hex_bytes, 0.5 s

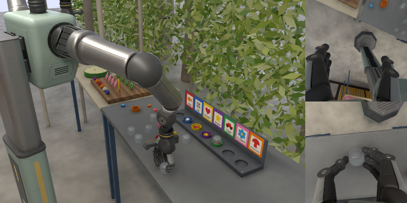R 37 748 956, -3 100 3, -44 -4 90, 39, tips 0 -27 145, 23 23 146, 0 29 147, -23 24 146. L -445 320 1508, 0 100 -1, 69 -1 -73, 126, tips 0 76 145, 23 -74 147, 0 -74 147, -23 -74 147. Base. Camera 780, -1 43 90, 100 2 0

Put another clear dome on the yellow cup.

5D39A45A4800800800D03800800800800800800800800800800800800800800800800800800000800800800800800800800800800800800800800800800
